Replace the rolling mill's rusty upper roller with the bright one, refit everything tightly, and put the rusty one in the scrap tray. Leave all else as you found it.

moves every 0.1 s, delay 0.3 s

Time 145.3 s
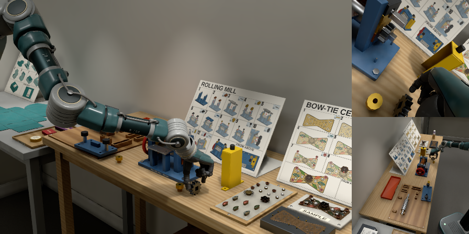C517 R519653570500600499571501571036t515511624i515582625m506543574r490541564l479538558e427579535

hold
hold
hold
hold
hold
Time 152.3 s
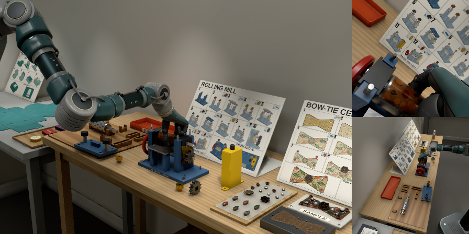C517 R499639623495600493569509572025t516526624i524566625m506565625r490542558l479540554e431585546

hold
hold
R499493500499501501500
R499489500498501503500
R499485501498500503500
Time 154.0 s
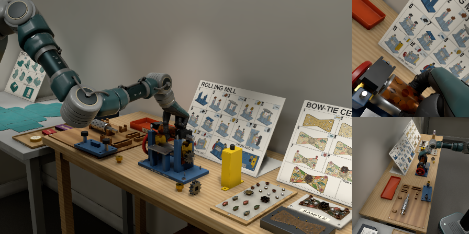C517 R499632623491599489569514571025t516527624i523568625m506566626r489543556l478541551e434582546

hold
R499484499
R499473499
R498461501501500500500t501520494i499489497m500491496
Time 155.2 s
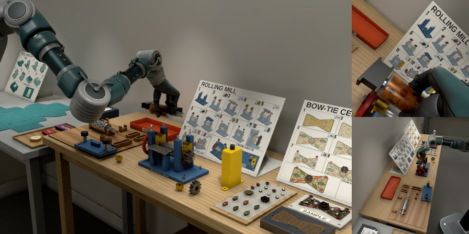C517 R489615636491599490569514571026t516526624i524568626m506567626r489543556l478541551e440580549

R468498543
R469500544
R469502544
R470502545
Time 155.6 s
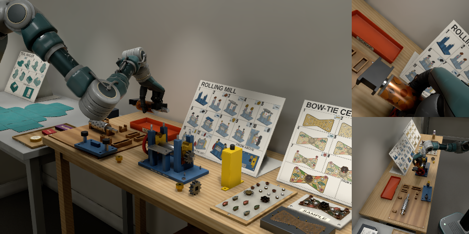C517 R475617655491599489569514571026t516526624i524568626m506567626r489543556l478541551e445582561

R471503545
R472505546
R472506546
R473506546
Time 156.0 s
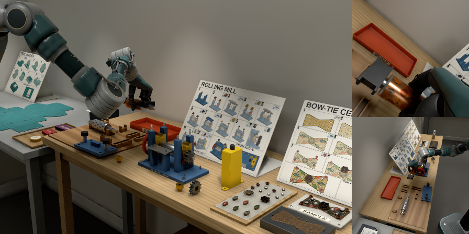C517 R463620674491599489569514571026t516526624i524569626m506567626r489543556l478541551e446586578

R474506545502500500500
R474507545
R474507546
R474507546
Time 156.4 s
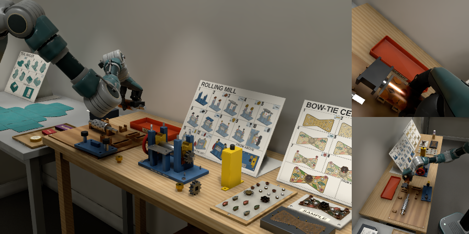C517 R452626694491599488569514571026t516526624i524569626m506567626r489543556l478541551e441591597

R474507546
R475510543
R477512539
R482518530
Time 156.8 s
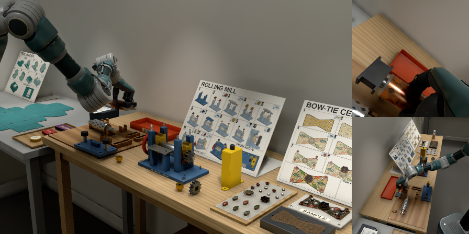C517 R441632713492599489569514571026t516526624i524569626m506567626r489543556l478541551e431593616

R487523521
R493523510
R496517504
R499507500
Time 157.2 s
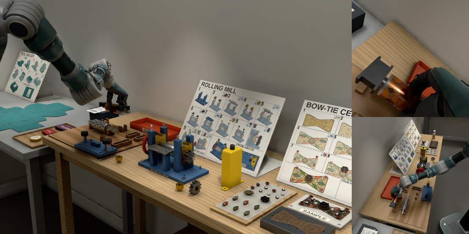C517 R433642729492599489569514571026t517526624i524569626m506567626r489543556l478541551e421591631

hold
hold
hold
R500496497501500500500
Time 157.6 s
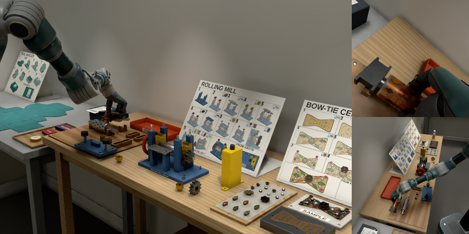C517 R432651731492599489569513571027t517526625i524570626m506567626r489543556l478541551e417591634

R501498495
R502500494
R502501496
R500504498
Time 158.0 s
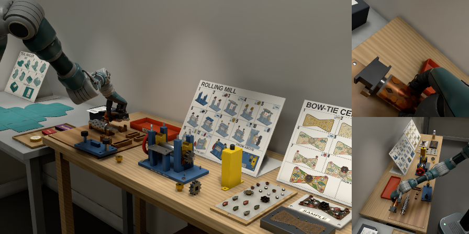C517 R432651730492599490569513571027t517526625i524570626m506567626r489543556l478541551e417591634

R499506499
R499502499501500500500
R499497499
hold
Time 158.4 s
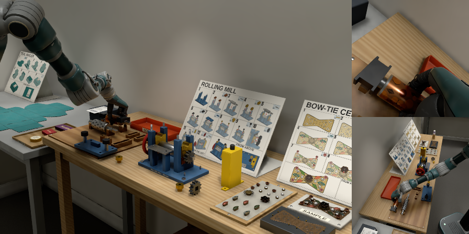C517 R433655729491599490569513571027t515526624i524570626m506568626r489543556l478541551e417591632

hold
hold
Rt504520494m500489495
R500493499
hold
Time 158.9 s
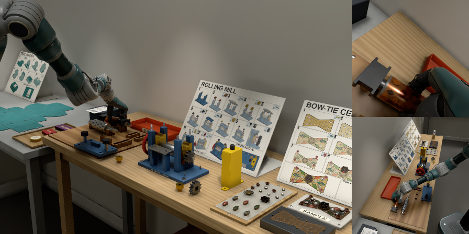C517 R433656729491599491569513571027t515526624i524570626m506568626r489543556l478541551e417592632

R500493499
hold
hold
hold
R499496499
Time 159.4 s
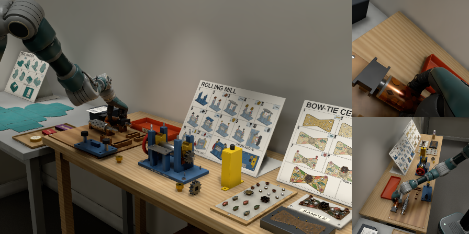C517 R433656729491599491569513571028t516526624i524569626m507568626r489543556l478541551e417592632

R499498499
R499499499
R499499500
R500500500t504521494m499489495
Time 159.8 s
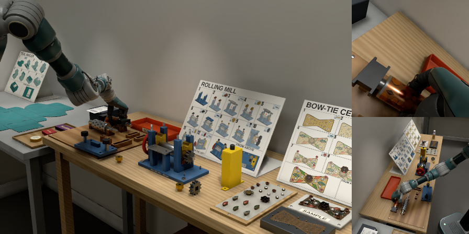C517 R433656729491599491569513571027t516526624i524569626m507568626r489543556l478541551e417592632

R500500500
R500500499
R500500499
hold
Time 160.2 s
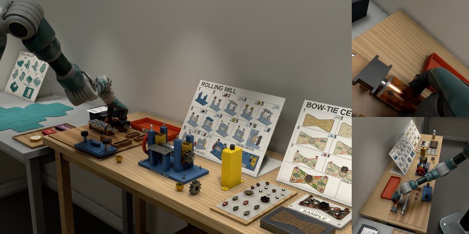C517 R433658729491599491569512571027t517526625i524568625m507567626r489543556l478541551e416592633

R499494499
hold
hold
hold
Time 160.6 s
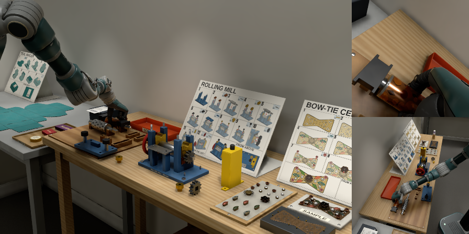C517 R433659729492599491569512571025t517526625i524566625m506566625r489543556l478541551e416592633

hold
R500495499
R500499499t501513497i499495499m499495498
Rt500502500i500499500m500499500
Rt500499500i500501500m500501500
Rt500499500i500501500m500501500
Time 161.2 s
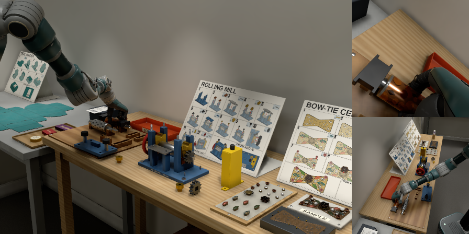C517 R433659729492599491569512571025t518526625i524567625m506566625r489543556l478541551e416592633

Rt500500499i500502500m500502500
Rt500500499i500503500m500503500
Rt500495500i500507500m500508500r500499502l500499501
Rt499492500i500508500m500509500r500498504l500499503
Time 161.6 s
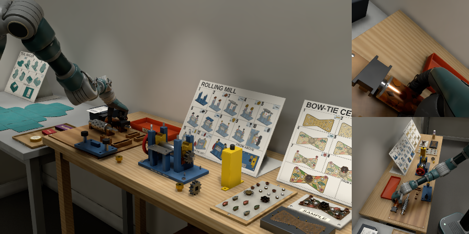C517 R433658729492599491569512571031t517522625i524568626m506568626r489543556l478541551e416591633

Rt498493500i500506500r500498507l501497504
Rt498497500l501499505
Rt499500500r500500503
Rr500500502l500501503
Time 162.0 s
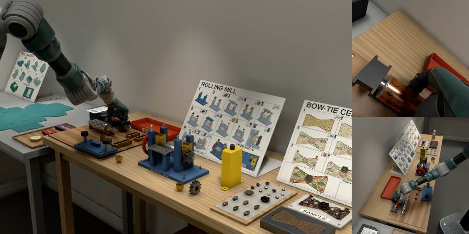C517 R433658729492599491569512571043t517517625i524575626m506576626r490542558l478540552e416591633

R499498498r501500503
R499491498
R499483499r500500503l501500501
R499476499
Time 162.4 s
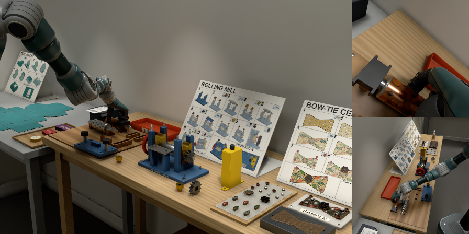C517 R433658729492599491569512571048t515515625i524578626m506578626r490541563l478539558e416591633

R499475499r500499500
R499478499
R499484499r500500499
R499491499
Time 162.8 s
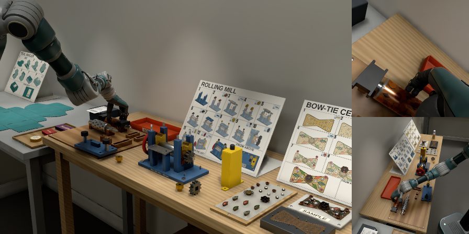C517 R433652729492599491569512571048t515515625i524578626m506578626r490541567l479540559e417592632

hold
hold
hold
hold
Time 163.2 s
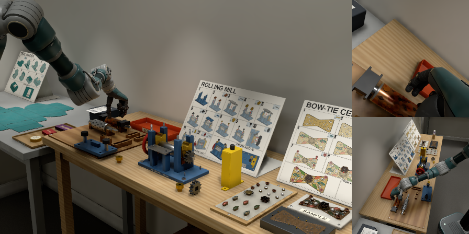C517 R433646729492599491569512571048t515515625i524578626m506578626r490540566l479540559e419591632

hold
R498500499
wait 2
R499499499
hold
R497499497501500499500
R490499491503500497500
R482500484505501495500
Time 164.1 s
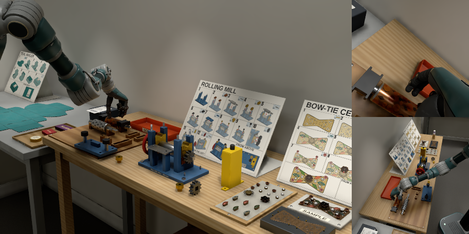C517 R433646729491599491569512571048t515515625i524578626m506578626r490540566l479540559e419591632

R475500477507501494500
R473500476507501493500
R476500479506501494500
R483500486505500495500
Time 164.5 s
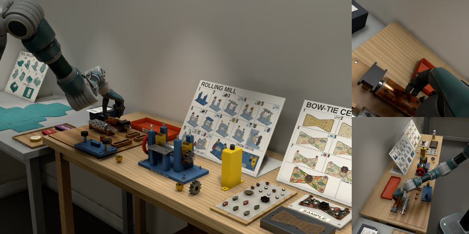C517 R428646725496600496570505571048t515515625i524578626m506578626r490540566l479540559e418595626

R491500493
hold
hold
hold
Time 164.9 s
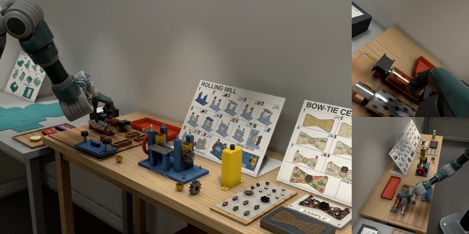C517 R420646717505600505570493571048t515515625i524578626m506578626r490540566l479540559e415601615

R499505499
R499512499
R498517499
R498517499
